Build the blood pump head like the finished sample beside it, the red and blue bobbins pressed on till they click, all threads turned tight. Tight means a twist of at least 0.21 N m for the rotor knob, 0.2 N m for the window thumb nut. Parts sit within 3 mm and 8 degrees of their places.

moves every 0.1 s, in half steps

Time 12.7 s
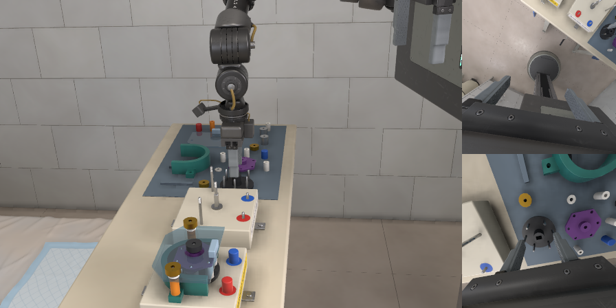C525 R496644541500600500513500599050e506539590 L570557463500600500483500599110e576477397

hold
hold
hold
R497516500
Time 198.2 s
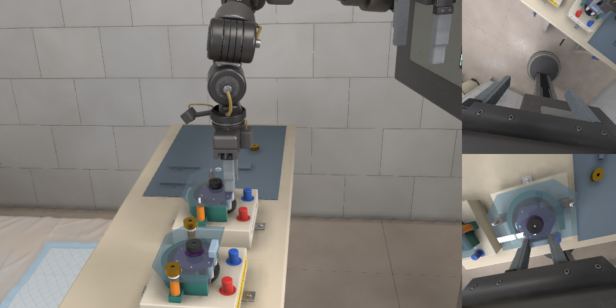C525 R494631497500600500515500599035e506538552 L570557463500600500483500599110e576477397

R500504500
R500508500500500500510
R500508500500500500508
hold
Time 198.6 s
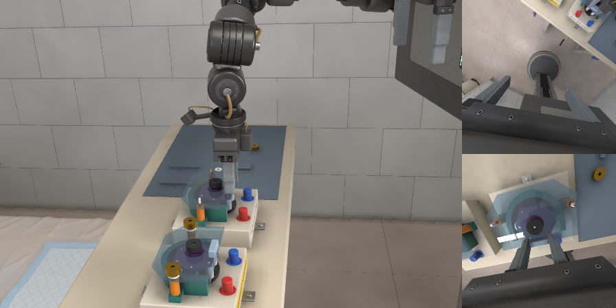C525 R494632497500600500515500599036e505539552 L570557463500600500483500599110e576477397

hold
hold
hold
R501482502
R501462504e504464505
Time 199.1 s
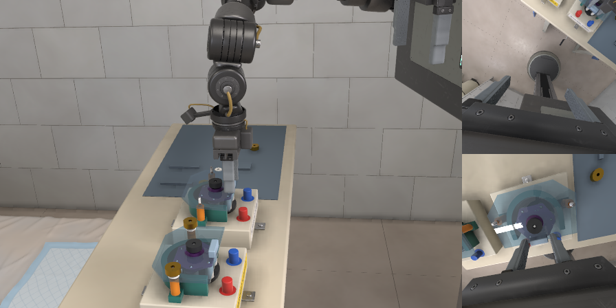C525 R494630497500600500515500599043e506539552 L570557463500600500483500599110e576477397

R498448517e505442516
R495444539500500500483e504440538
R490462571e499460567
R487488597e497482589
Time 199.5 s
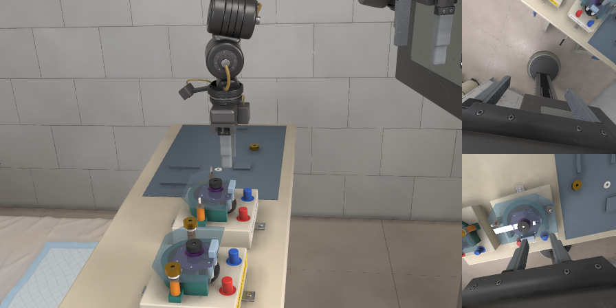C525 R492621508499600500515500599035e506528560 L570557462500600500483500599110e576477397

R483502610
R484508612
R485520606
R487534602
